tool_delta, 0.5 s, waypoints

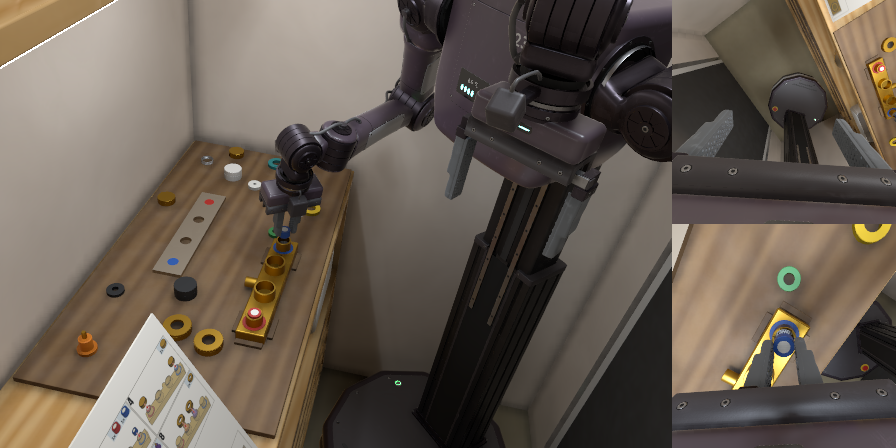R -23 716 904, -7 99 15, 90 0 43, 22. L 209 327 469, 0 100 0, -70 0 71, 110. Base. Camera 809, 7 61 79, 99 -11 0

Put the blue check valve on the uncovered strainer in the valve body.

R498500515500500500495 L499500500500500500500 B500500500
